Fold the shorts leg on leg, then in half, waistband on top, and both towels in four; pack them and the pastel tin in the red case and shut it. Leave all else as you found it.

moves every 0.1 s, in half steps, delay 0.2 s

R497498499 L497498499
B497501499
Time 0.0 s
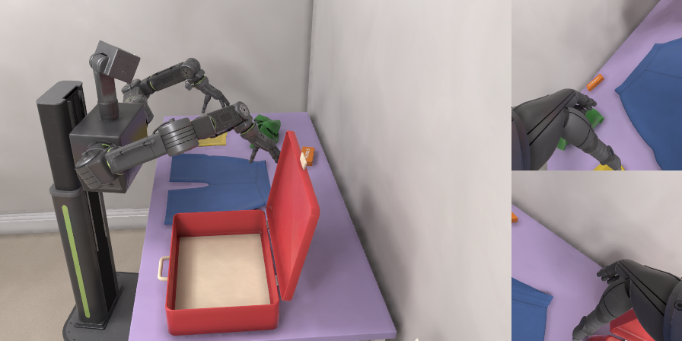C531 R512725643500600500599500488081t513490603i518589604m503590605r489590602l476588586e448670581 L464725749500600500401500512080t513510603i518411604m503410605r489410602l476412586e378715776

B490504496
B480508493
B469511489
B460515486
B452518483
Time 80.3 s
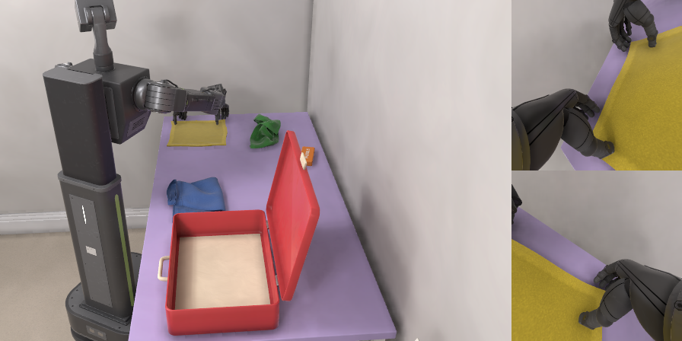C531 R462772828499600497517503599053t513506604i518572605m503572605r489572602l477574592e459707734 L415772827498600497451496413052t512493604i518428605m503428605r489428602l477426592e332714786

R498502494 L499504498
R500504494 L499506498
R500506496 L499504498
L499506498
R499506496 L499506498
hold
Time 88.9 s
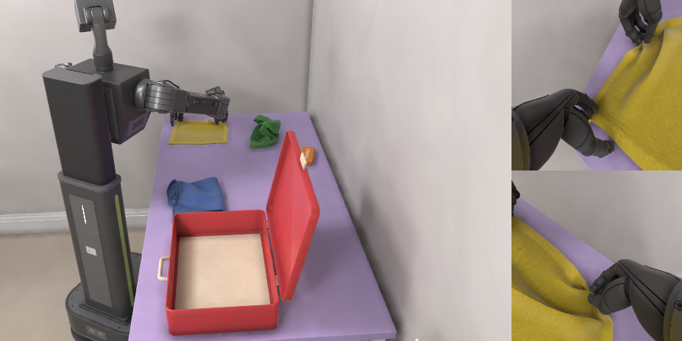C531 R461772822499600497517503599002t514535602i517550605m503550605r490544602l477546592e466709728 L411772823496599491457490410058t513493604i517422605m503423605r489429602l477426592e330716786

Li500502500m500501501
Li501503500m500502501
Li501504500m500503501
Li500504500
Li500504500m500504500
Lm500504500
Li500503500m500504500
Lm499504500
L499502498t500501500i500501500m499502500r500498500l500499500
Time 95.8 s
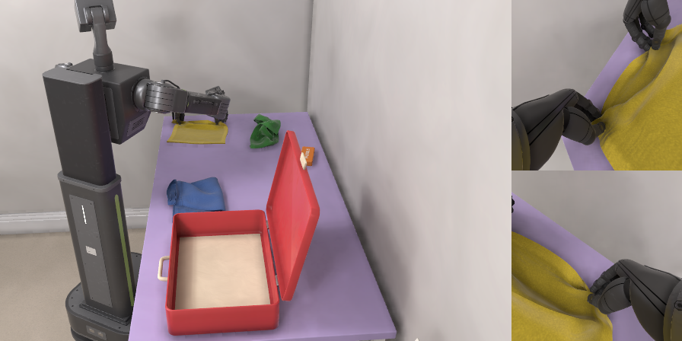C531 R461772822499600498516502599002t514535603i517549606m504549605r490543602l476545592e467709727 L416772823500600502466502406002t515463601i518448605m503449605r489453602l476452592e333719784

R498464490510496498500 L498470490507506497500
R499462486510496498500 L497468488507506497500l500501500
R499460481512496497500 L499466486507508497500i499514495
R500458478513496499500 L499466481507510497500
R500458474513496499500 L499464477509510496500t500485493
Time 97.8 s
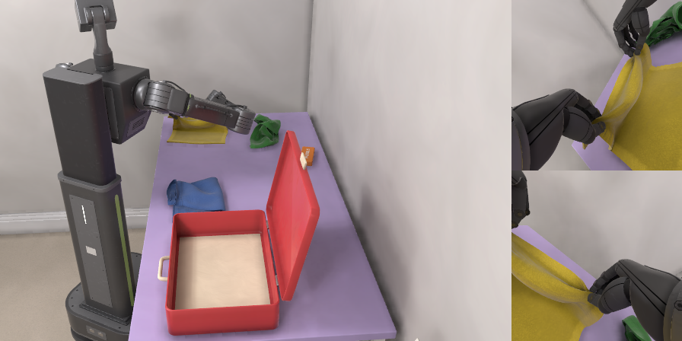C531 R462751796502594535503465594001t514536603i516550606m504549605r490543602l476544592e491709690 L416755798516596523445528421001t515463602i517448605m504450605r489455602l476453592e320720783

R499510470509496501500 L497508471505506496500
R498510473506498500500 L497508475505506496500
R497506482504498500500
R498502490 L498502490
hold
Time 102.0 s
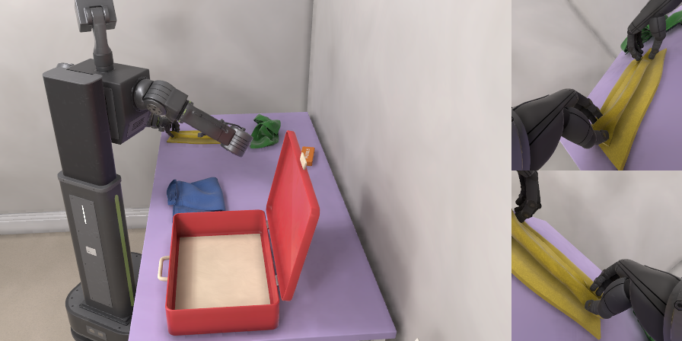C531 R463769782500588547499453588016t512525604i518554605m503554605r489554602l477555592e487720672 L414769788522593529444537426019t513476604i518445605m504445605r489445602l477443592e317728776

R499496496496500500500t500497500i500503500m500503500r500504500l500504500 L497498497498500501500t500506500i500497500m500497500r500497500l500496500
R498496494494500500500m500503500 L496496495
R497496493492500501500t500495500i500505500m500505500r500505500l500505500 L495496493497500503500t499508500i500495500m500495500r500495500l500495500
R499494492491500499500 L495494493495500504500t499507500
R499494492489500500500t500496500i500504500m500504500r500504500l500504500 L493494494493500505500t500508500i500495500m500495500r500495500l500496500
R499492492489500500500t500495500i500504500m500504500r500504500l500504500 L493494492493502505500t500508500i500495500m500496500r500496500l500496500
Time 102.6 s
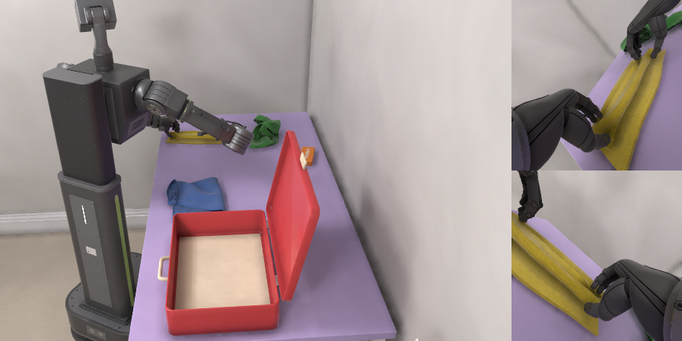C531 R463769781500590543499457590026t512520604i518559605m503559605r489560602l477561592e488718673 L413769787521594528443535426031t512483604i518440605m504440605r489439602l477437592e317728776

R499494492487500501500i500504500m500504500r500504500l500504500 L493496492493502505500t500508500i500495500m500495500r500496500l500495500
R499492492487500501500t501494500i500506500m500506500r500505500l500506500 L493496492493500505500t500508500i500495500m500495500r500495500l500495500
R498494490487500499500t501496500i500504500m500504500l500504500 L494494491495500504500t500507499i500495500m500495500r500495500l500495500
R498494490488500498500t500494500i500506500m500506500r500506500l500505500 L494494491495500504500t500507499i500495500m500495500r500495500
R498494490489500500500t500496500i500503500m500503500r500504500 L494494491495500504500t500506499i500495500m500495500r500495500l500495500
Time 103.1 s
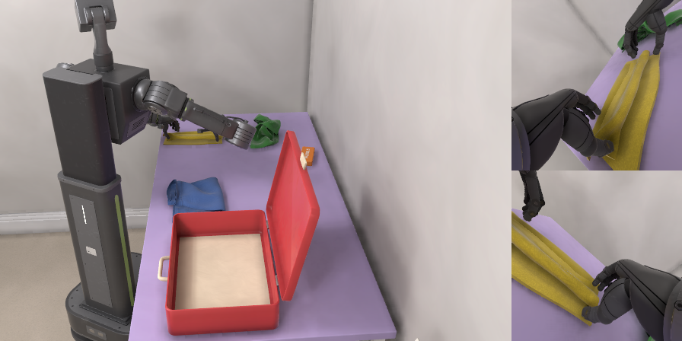C531 R463768779500593535499465593040t513513605i518566605m503566605r489566602l477568592e491713675 L412768786518596523442530424049t512494604i518432606m504432605r489432602l477430592e317727777

R499494492489500500500t500495500i500505500m500505500r500505500l501503500 L493496494495500504500t500501501m500496500r500496500l501498500
R498494494l500503500 L494496496495500504500i500496500m500496500r500496500l500497499
R498494494494500500500t500496500i500504500m500504500r500504500l500503500 L496496495t500498501
R496496495496500500500l500503499 Lt500498500
R497498497 L497496497498500501500l500499500
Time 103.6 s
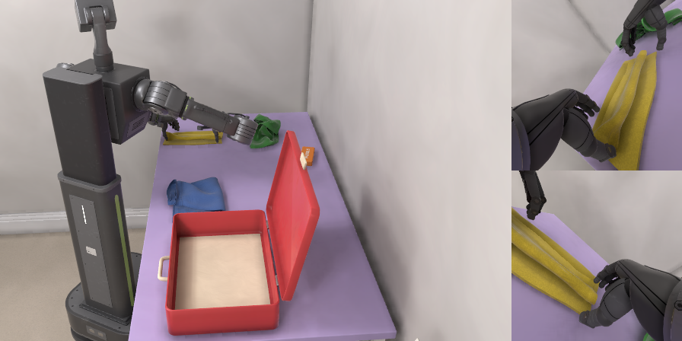C531 R463767778500596529499471596053t513507605i518572605m503572605r489573602l477574592e492711676 L411767784516597520441525423059t512497605i518426606m504426605r489426602l477425591e317726778

Rl500501500e503492507 L497498499
hold
hold
hold
hold
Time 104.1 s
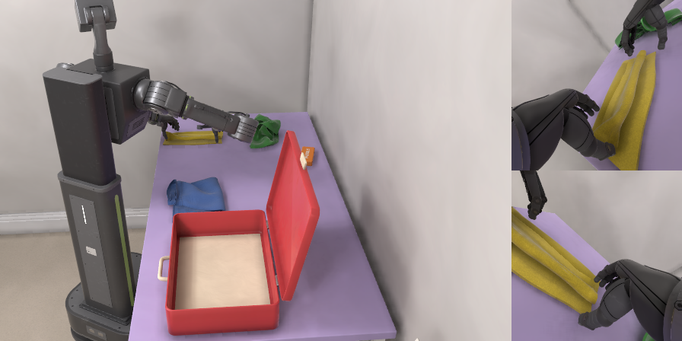C531 R463767777500596528499472596056t513505605i518573605m503574605r489574602l477576592e493709677 L411767784515597519441525423058t512496604i518425606m504425605r489425602l477424591e317726778

R499492503496500500500 L500494500499500503500e506492509
R496488506491500499500t500499500i500501500m500501500 L500488500495498504500e511488513
R496482510487500501500 L503482501490498508500e517484515
R493480514483500500500t500499500i500501500m500501500r500501500l500501500 L503478503487498510500t500501500r500499500l500499500
R490478517478500500500 L508476503483498511500e525476520
R486478519474500500500t500499500i500501500m500501500r500502500l500501500 L508478503482496514500i500499500m500499500e535446540
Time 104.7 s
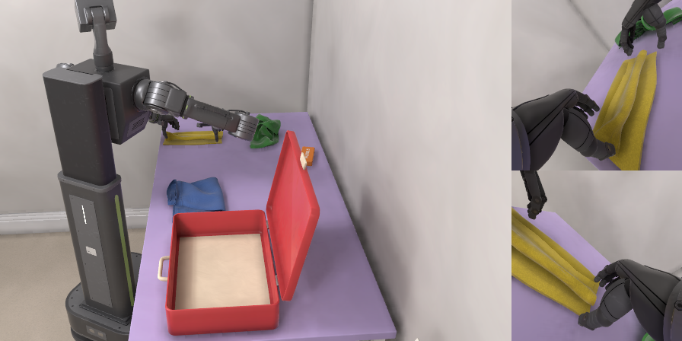C531 R463765778500597523499477597057t513504605i518574605m503574605r489574602l477576591e493707680 L411765784512598516441520422058t512496604i518425606m504425605r489425602l477424591e319724780

R485480521472500500500 L509480505480496514500e539434545
R481484523470500501500t500499500m500501500 L507486508479494517500e540432542
R475488523470500499500 L510492509477494518500e541440533
R468494523470500499500 L514496507475494518500e541448527
R462496524470500499500 L516498507474494517500e544448524
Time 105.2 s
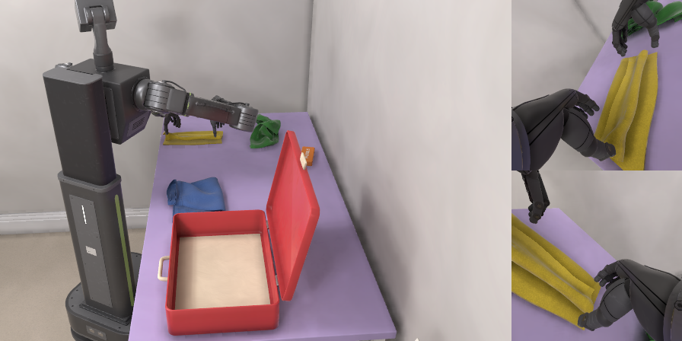C531 R460762782500600505500495600059t512504605i518575605m503575605r489576602l477577591e493703691 L413762785502600503442504419059t512497604i518425606m504424605r489424602l477423591e326713787

R460498524470500499500 L516498507476494516500e542450520
R463500521470500499500 L513500506478496515500e539452517
R469504514472500500500 L511502506480496514500e536454514
R480510508478500500500 L506510504485496510500e527468509
R488518503487500499500 L503518501490498506500e519478505
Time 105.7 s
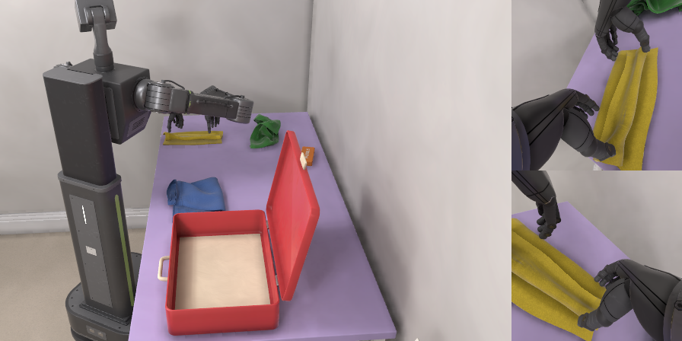C531 R453762786500599484500516599059t512503605i518575605m503576605r489576602l477577591e488702705 L416762786491599486446483418059t512497604i518424606m504424605r489424602l477423591e334703791

R496526500 L501526497e516486502
R499530496 L499530496e514484503
R499524496498500501500 L499524496
L499514496500500500500
hold
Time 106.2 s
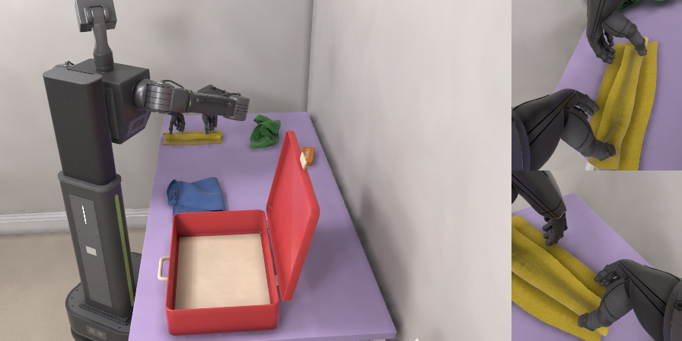C531 R451766787500597476500524597059t512503605i518575605m503576605r489576602l477577591e485704708 L416767786487597480447476418059t512497604i518424606m504424605r489424602l477423591e337700792

L497500499
R499500498
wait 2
R499500496 L499500496
R499502492502500499500 L499502492e507490502
R499504487 L499504487e512486502
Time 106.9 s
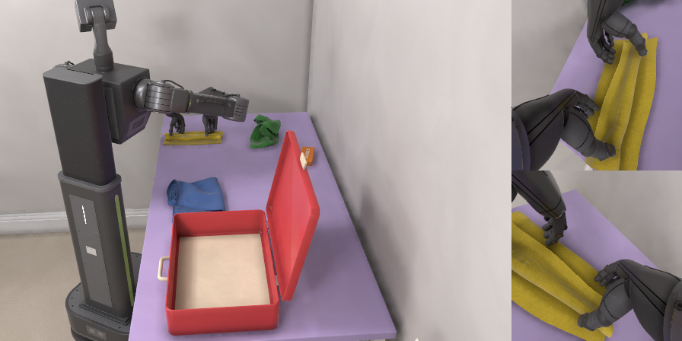C531 R451768786500597475500525597059t512503605i518575605m503576605r489576602l477577591e485704708 L416768786487597480447476418059t512497604i518424606m504424605r489424602l477423591e337699792

R500504483 L499504486e514482503
R499504481 L498504484
R498502479 L496502480
R499500477 L497500477498502501500
R500500474 L497500475i499500500e511490500
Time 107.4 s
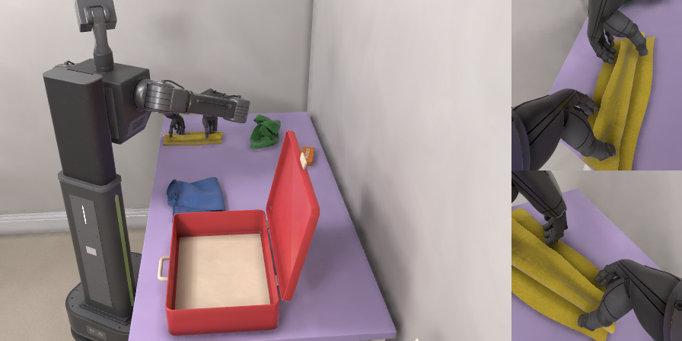C531 R451769784500597476500524597059t512503605i518575605m503576605r489576602l477577591e486705706 L416769783487597480447476418060t512497604i518424606m504424605r489424602l477423591e339697792

R500500472 L496500474500504500500e513484501
R500500472 L496500474500504500500e513484501
R500500472 L498500473500506500500e511492500
R500498472 L496498474e508498499
R500498472 L497498475500504500500e506498500
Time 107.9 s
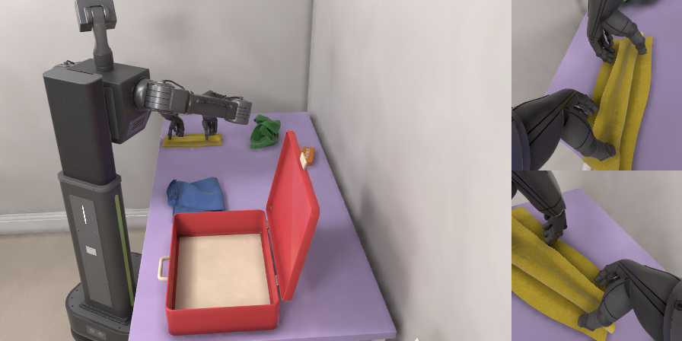C531 R452769778500597476500524597059t512503605i518575605m503576605r489576602l477577591e488704702 L416769778487597480445476420060t512497604i517424606m503424605r489424602l477423591e341695793

R500498474 L497498475500504500500i500501499
R499500477 L497500477500504500500m500501500
R500500478 L496500480
R500500483 L497500482e506496500
R499498486 L497500486500502500500i500500501e509488501
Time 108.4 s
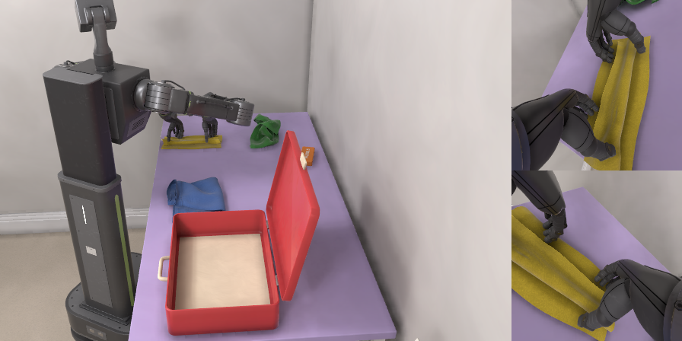C531 R452769774500597476500524597060t512503605i518575605m503576605r489576602l477577591e490704698 L416769774486597481443476421059t512497604i517425605m504424605r489424602l477423591e342695792

hold
hold
R499500496
hold
Lm499500500
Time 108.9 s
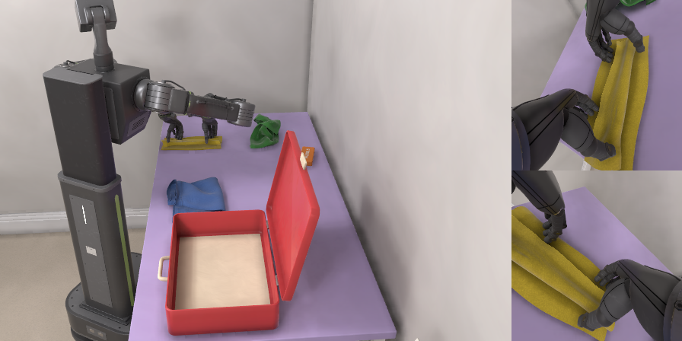C531 R452769772500597476500524597060t512503605i518575605m503576605r489576602l477577591e491704697 L416769772486597481443476422060t512497604i517424605m503424605r489424602l477423591e343693792

Li501501500
R497498499m500499500r500499500 L497498499m500501500
R498494501i500499500 L498494501
R498492501t500502500i500498500r500495500l500496501 L497490503498498501500t500496500i500501500r500504500l500504501
R499488503t500510500i500494500m500498500r500494500l500494501 L497488503498496501500t501488500i499505500m500503500r500506500l500505501
R499488503t500501500i500499500m500499500r500497500l500498500 L498486505t501480499i499510500m500505500l500505500
R499486503t500507500i500495500m500496500r500495500l500496500 L498486505500494500500t501477496i499513499m500508499r500504500l500504500e505482502
R499488503502498499500t500499500i500499500m500498500r501500500l500501500 L498488505502494499500i500511499m500509499r500506500l500506500
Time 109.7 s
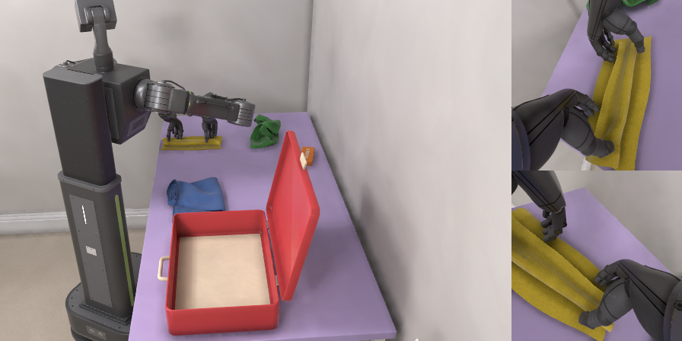C531 R452768772500597476500524597051t513509605i518571605m503574605r489571602l477572592e491703697 L415767773486597480444475421044t513486604i517430606m503428605r489429602l477428592e343693793

R499490503504498499500t500503500i500497500r500497500l500497500 L498492505504494499500t500493498i500508499m500509499r500509500l500509500
R500494504506498498500t501510499i500494500m500497500r500496500l500496500 L498494505506492498500t500500501i500503500m500505500l500506500
R498496505508500499500t500499500i500499500m500499500r500499500l500499500 L499496503507492495500t499508502i500497500m500500501r500501500l501500500e506490500
R498498505511500500500t500506500i500496500m500496500r500498500l500499500 L499498503509492494500t499513503i500494501m500497501r500497500l500497500
R498500505513500501500t500499500i500499500m500498500 L501500502510490494500t499513502r500496500l500496500e514486499
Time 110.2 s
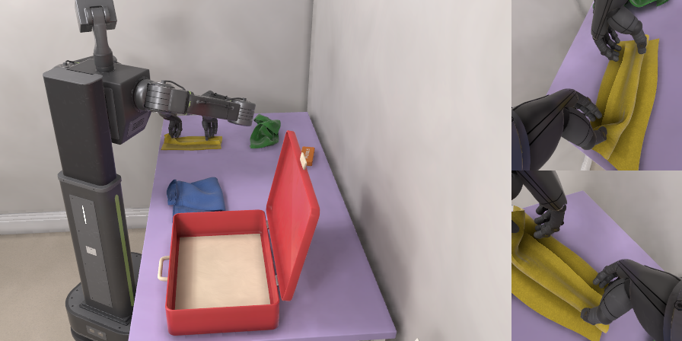C531 R452766773501598479499522598041t513515604i518566605m503570605r489567602l477568592e491703697 L415766774488598482447478418021t513473602i517440605m503438605r489438602l477436592e343690793

R500500504513500501500t500503500i500496500m500495500r500496500l500496500 L501500502512490493500t500506501i500500501m500501500r500501500l500501500e518486497
R498500505513500501500m500495500 L503500501512490493500r500502500e523482497
R500500504513500499500t500504500i500495500m500495500r500495500l500496500 L503500501512490493500t500497500i500504500m500504500r500504500l500504500
R497500503514500499500m500495500l500496500 L500500500512490493500t500493499i500504499m500501500r500506500l500506500e522488496
R499500503513500499500t500504500i500496500m500495500r500496500l500496500 L500500500510492494500t500498500m500502500r500502500l500501500e520484496
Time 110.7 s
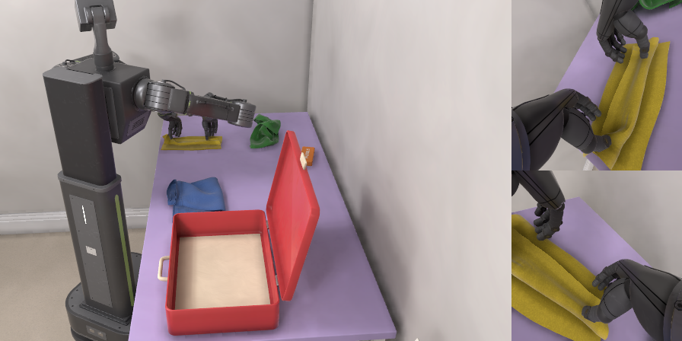C531 R452766775500599487499513599034t513516605i518562605m504564605r490563602l476565592e491704694 L416766775493599489452487413033t513483604i517438606m503438605r489438602l477436592e347687793

R498500501513500499500t500503500m500499500r500495500l500494500 L499500498510492494500t500498500i500503500m500501500r500504500l500504500
R497504499t501511498i500494499m500497499r500495500l501494500 L499504498t501491498i500506499m500503499r500504500l500504500e519492495
R497506499t500503500i500498500m500498500r500498500l501498500 L499506498t501500500i501500500m500501500r500501500l500502500
R497508499t499498500i500501500r500502500l500502500 L498510501t501492498i500503499m500503499r500503500l500503500
R499512498 L497512499t499504502i500497501m500501501r500498500l500498500
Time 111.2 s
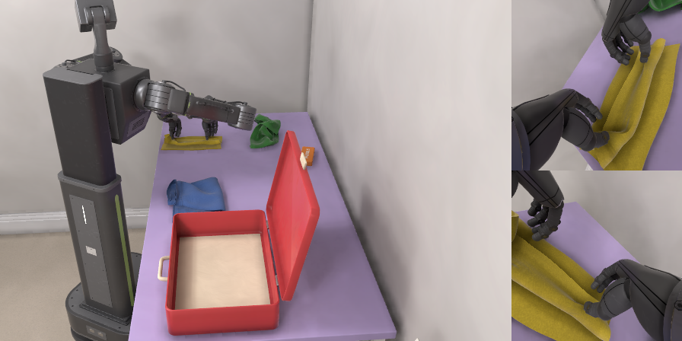C531 R452767775501600494499506600019t513525604i518556605m504559605r490556602l477557592e492705692 L417767775497600494456494410020t513476603i517444605m503441605r489444602l477442592e350685792

R499514498 L497514499t499504501
R499514498t500499500 L497514497t499505501
R497512499 L497512499
R497510499 L497510499
R497508499 L497508499
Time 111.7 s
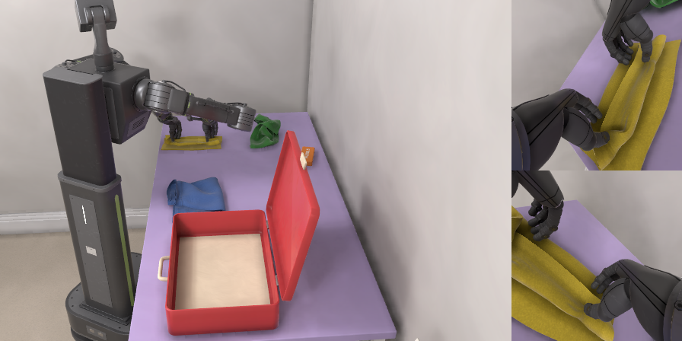C531 R452770775501600494499506600025t512520604i518558605m504558605r490559603l477560592e491706692 L417769775497600494456494410024t513479604i517442606m503441606r489442602l477440592e351687792

Lt500502501
Rt501500500
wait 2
L497502499504500499500t500503500
Lt500504500
L497500497507500497500
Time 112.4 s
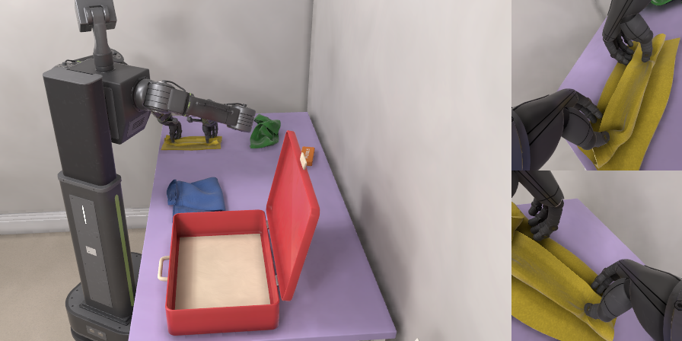C531 R452771775501600494499506600025t512520604i518558605m504558605r490559603l477560592e491707692 L417770775498600495456494410024t513478605i517442606m503442606r489442602l477440592e351688791

Rt502500501 L494500496509498496500
L494500496511498496500
L491500495509498496500
L486500493507500497500
Rt502500500 L480502493e498498501
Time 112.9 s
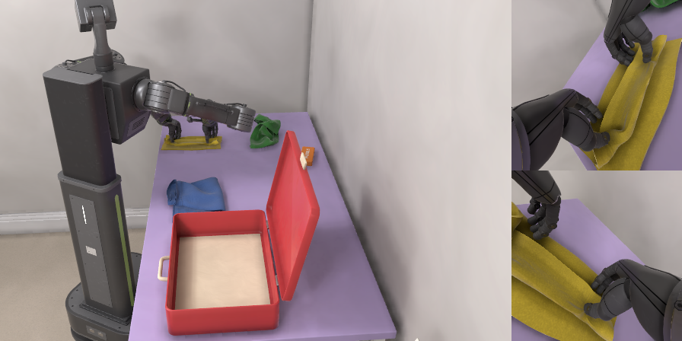C531 R452770775501600494499506600025t512521605i518558605m504558605r490559603l477560592e491707692 L416770775500600500457500410025t513479604i517442606m503442606r489442602l477440592e351688791

L477502492e497488503
L480500493t499502501e501486502
L484500493e503486501
Lt498502501e504496499
Rt501500499 L495500498
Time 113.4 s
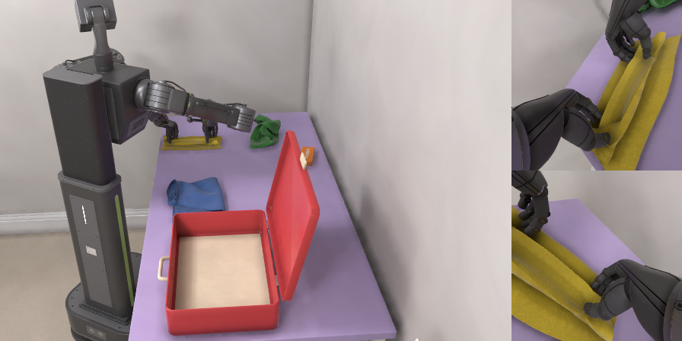C531 R452770775501600494499506600025t513521605i518558605m504558605r490559603l477560592e491707692 L413770774501600502457502410026t514480605i517442606m503442606r489442602l477440592e351687791

Lt498501500
hold
Rt501500500
Rt500500501m500499500r500496500l500497500 Lt499494498i500503499m500502499r500505500l500505500
R498500501t500509498i500496499m500497499r500494500l500495500 Lt500485496i500508498m500504498r500506500l500506500
R499500503t501518495i500491498m500495498 L498500501t501477493i500511497m500506498
Rt502523492i499488497m500493498l500497500 Lt502479492i500510497m500505498
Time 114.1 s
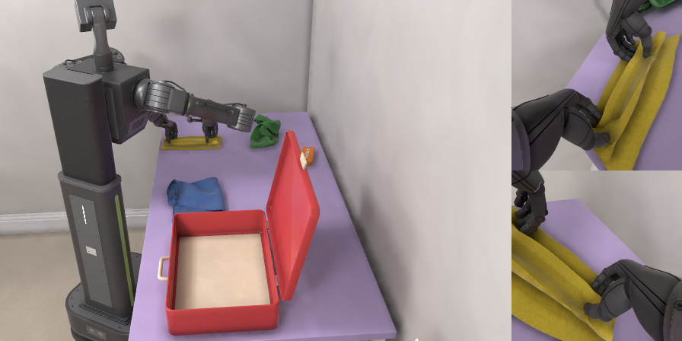C531 R452771775501600494499506600023t513522604i518557605m504557605r489555603l476557592e491707692 L412770774501600502457502410018t513475604i517445605m503444605r489446602l477444592e351687791

R498500505t502517494r500498500l500497500 L499500503t501486494i500508498m500505499r500502500l500502500
R498500505t501511496i500493498m500495499r500497500l500497500 Lr500502500l500502500
Ri500492498m500495499r500497500l501497500 Lt501489495i499509497m500504499r500502500l500502500
R497500503t501509497m500495499r500497500l501497500 Lt501488495i499510497m500505499r500502500l500502500
R499500503t501510496i500491497m500495499r500497500l500497500 L500498500r500502500l500502500
